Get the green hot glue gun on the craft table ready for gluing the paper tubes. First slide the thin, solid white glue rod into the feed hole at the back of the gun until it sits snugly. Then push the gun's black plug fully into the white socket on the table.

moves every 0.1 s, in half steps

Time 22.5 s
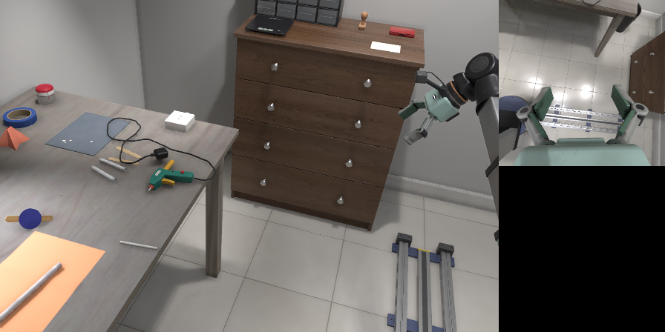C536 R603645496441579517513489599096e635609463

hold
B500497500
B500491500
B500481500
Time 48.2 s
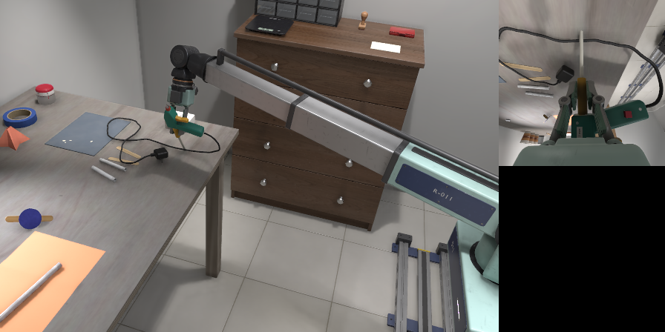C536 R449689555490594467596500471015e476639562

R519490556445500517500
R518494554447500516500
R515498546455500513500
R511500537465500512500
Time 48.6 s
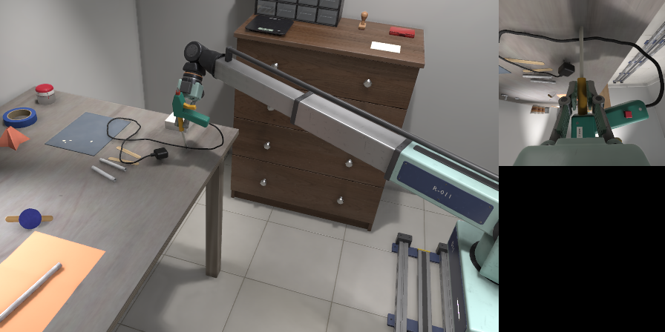C536 R452688564481577439596500471015e482646582

R507500521477500506500
hold
hold
hold
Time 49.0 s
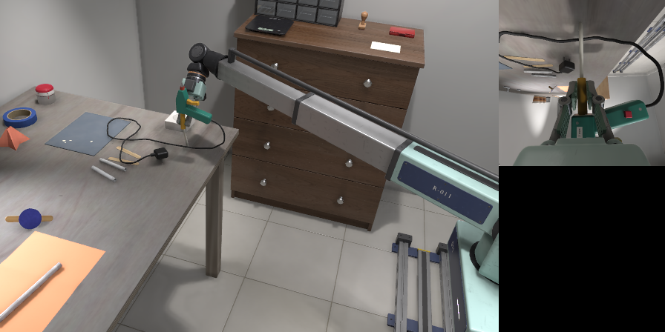C536 R453688567479570432596500471015e483649589

hold
R503496508501506498500
R506492514503514499500
R509490522503522499500
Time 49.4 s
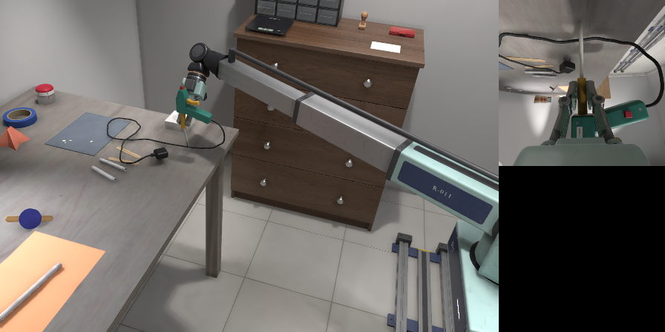C536 R453688568478571433595500468015e484649589

R513492524503526499500
R511494523503528499500
R512496521503524499500
R508498515503518499500
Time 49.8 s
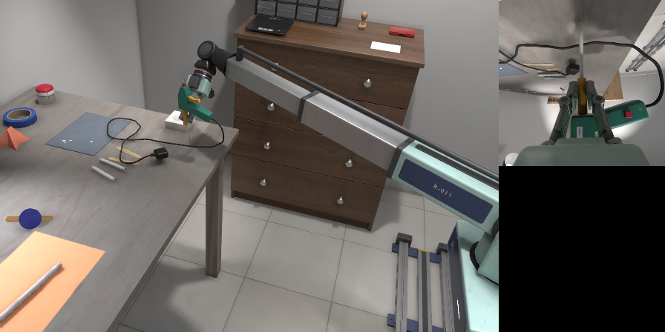C536 R455687571469572438590500455015e490647590

hold
R502500505500504500500
hold
hold
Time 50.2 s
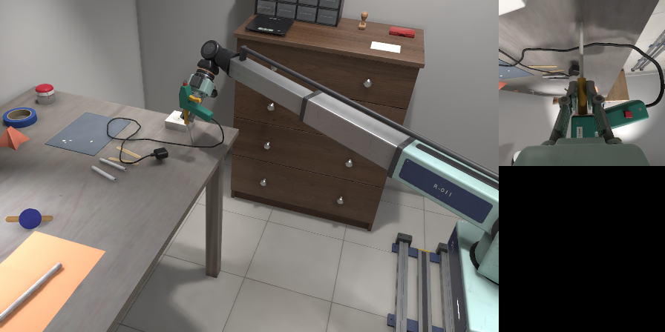C536 R455687573466572440588500452015e492647590

hold
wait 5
R500498500494500504500
R502498501487500507500
R503500504479500512500
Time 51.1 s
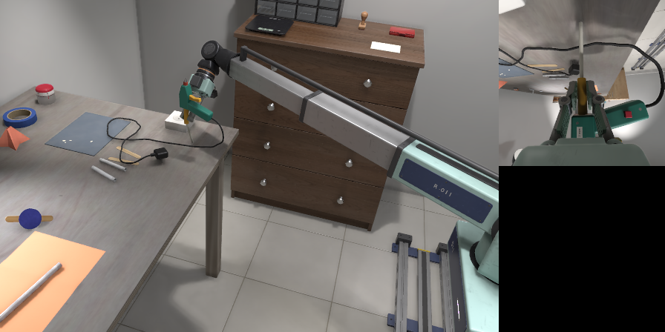C536 R455686573465570438588500452015e493648591

R503500504474500516500
R503502504469500518500
R504500504469500518500
R504500506471500517500
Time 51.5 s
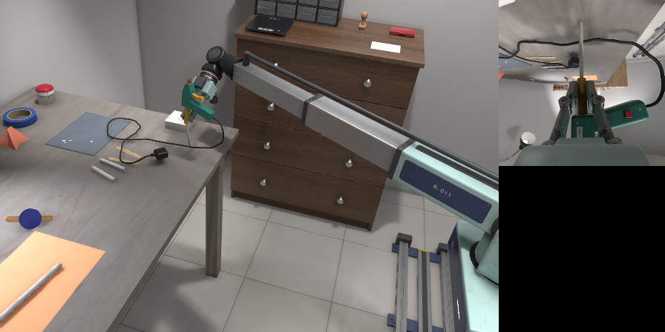C536 R456687573460557428588501452015e496655596

R504500506478500513500
R501502503486500511500
R500504500493500505500
R500508500
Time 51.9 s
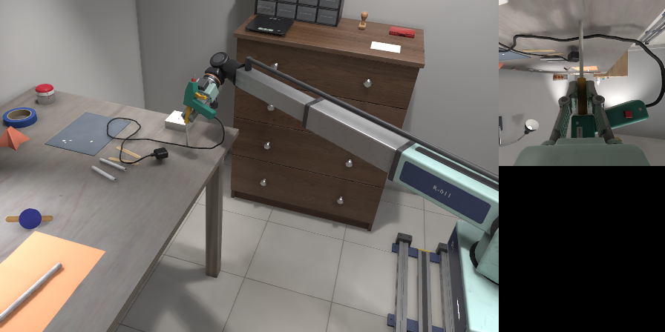C536 R456687574457547423587502452015e498660599

R500508500
R500508500504500496500
R499504497511500492500
R497502496517500488500
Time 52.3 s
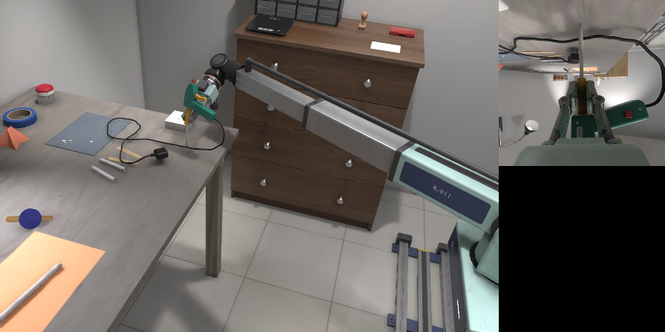C536 R456688574457549424587501451015e498661599

R498502495523500485500
R498502495526500484500
R497504496529500483500
R497506496529500483500
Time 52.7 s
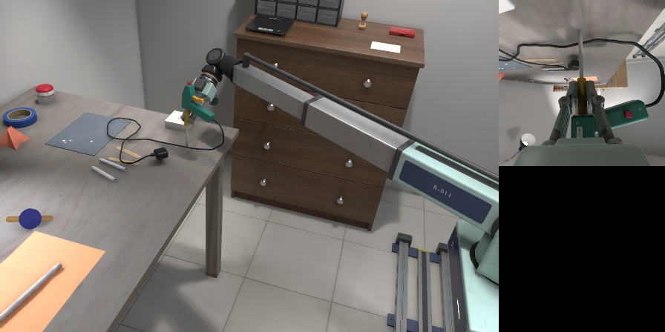C536 R456689573461561431588501452015e495655594

R497506496526500484500
R497510496
R497512496510500494500
hold
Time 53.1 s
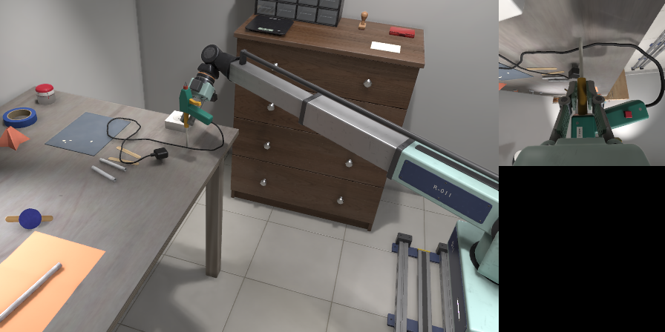C536 R455690572466571439588500452015e493651590

R500506500
hold
hold
hold
R500512500
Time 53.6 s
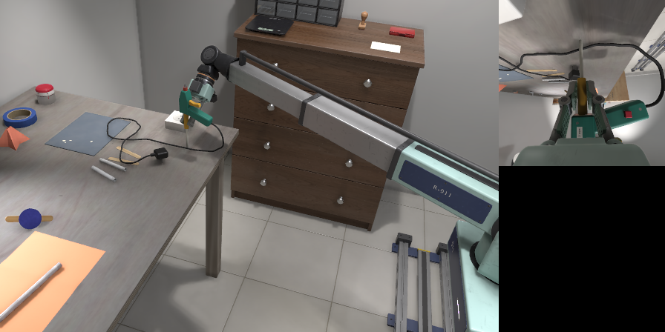C536 R455691572466572439588500452015e492651590

R500524500
R500536500
R502542501
R502544501
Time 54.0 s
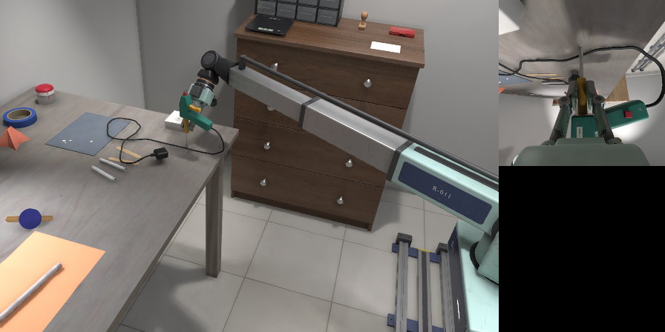C536 R455696572466572439588500452015e492655590

R500544500
R500538500
R500530500
R500518500
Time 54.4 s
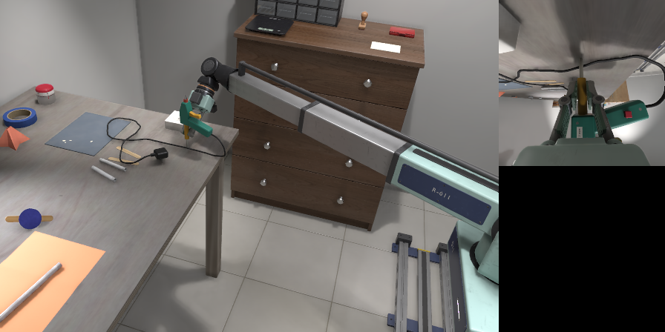C536 R455701572466571439588500452015e492661590

hold
hold
hold
R498496495506500496500
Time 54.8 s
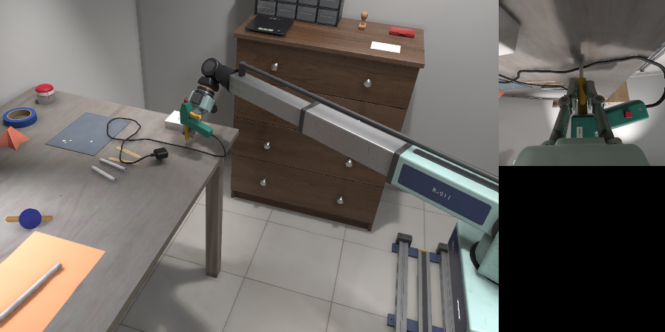C536 R455702572466571439588500452015e493661590

R496484487513500493500
R490474471527498487500
R485468454540496482500
R480478437555494476500
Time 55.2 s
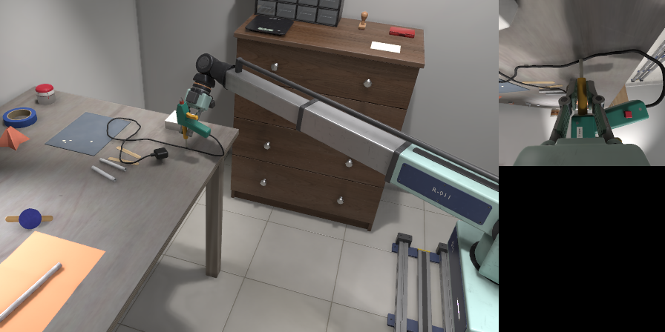C536 R454698568472582449588501453015e490655583

R476494423563494471500
R474504418570494468500
R473508415572494467500
R471508414572494467500
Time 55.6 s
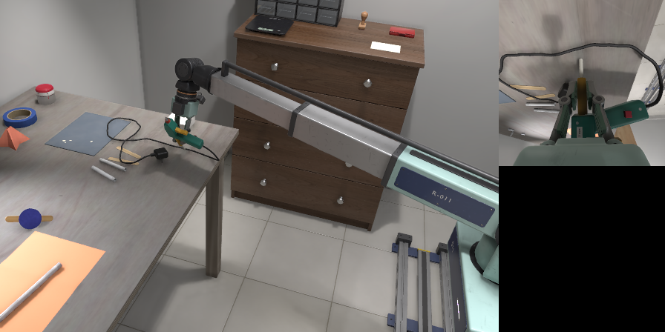C536 R450699557486596477590502456015e479646556

R471508414572494467500
R471510419572494467500
R475516425572494467500
R479522438572494467500
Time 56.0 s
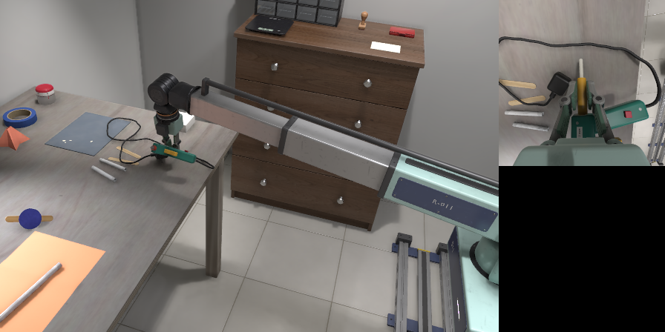C536 R446701543506598521592503461015e466647524

R483526449571494469500
R486530462569494469500
R488532470563494471500
R491534478552496477500
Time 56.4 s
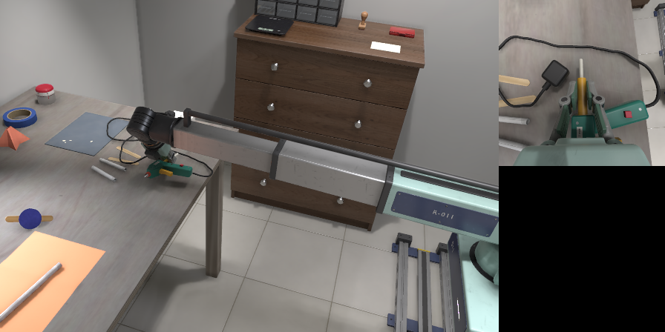C536 R443706537520582554593501464015e457658500

R495536484540496482500
R497532492526498488500
R500530496515498492514
hold
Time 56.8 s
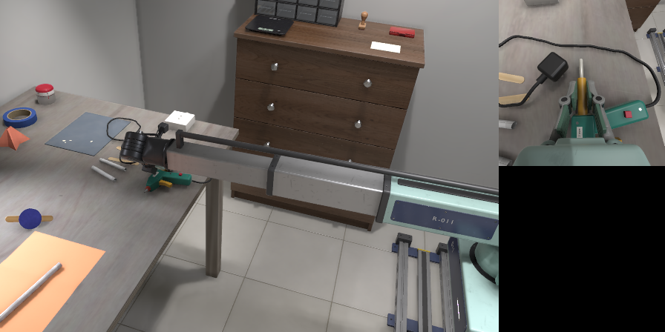C536 R443711535524571566594500466015e453669491

hold
hold
R500502500
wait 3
R500486500
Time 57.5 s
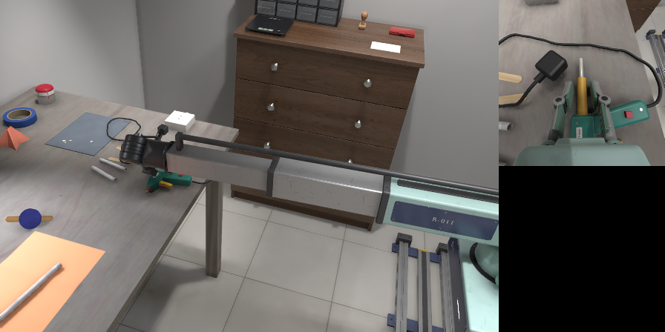C536 R443712535524571566594500466030e453671490

R500470500
R500442504499502502500
R500426509496504504503
R499428515480512517500
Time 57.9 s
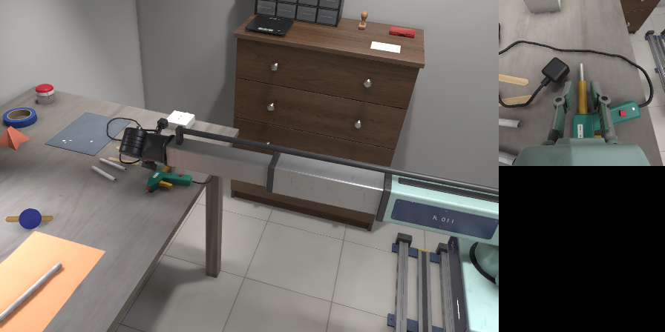C536 R443707535524571566594500466030e453665491

R499444520465522530506
R499462524454530539500
R496474527446534545503
R496478530446534547500
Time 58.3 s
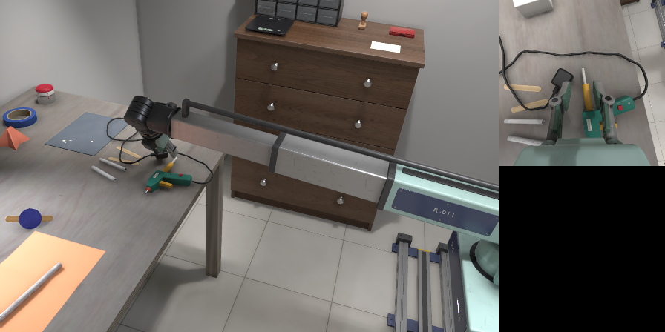C536 R443698539518587547588508452039e456650504

R494480530445534548500
R496480531445534548500
R495478533445534548505
R495478533446534547500
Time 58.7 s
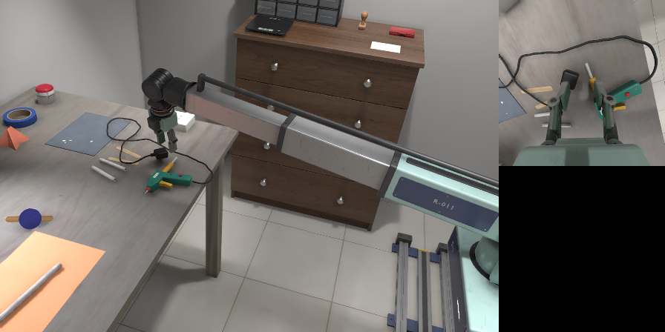C536 R442695544499598517574512434044e465641523

R495480533444534546503
R494482530446534547500
R492486530446532547500
R492496525453528541500
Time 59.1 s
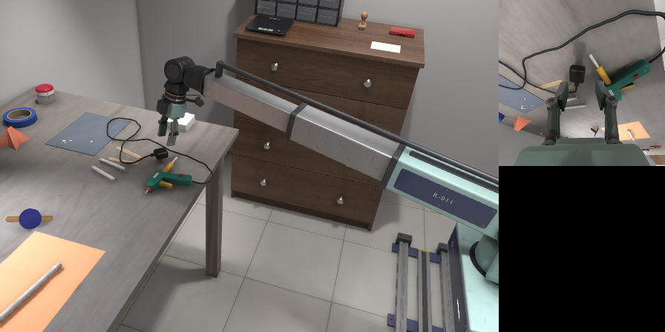C536 R441692549476597491558507419047e476640541

R490510520462522532500
R490524511476514522500
R491532504
R493526501496504504500
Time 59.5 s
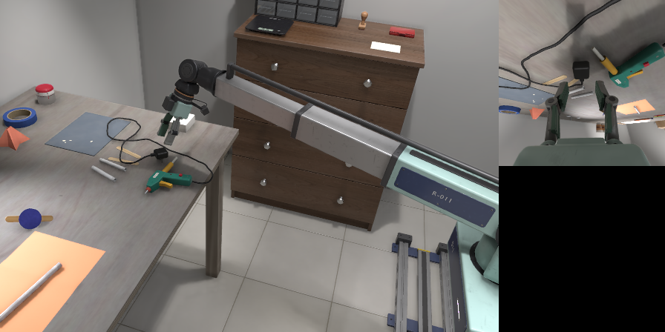C536 R440694551461590478550501413047e483646550

R496516500
hold
hold
hold
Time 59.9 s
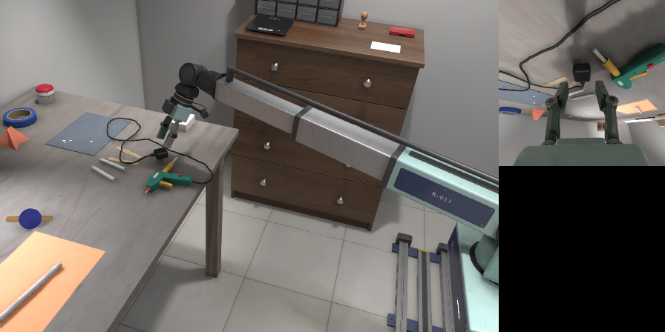C536 R439697551460589478549500413047e482648550

hold
R496514498500498500500
R493526496
R490540493500496500500
R488546492
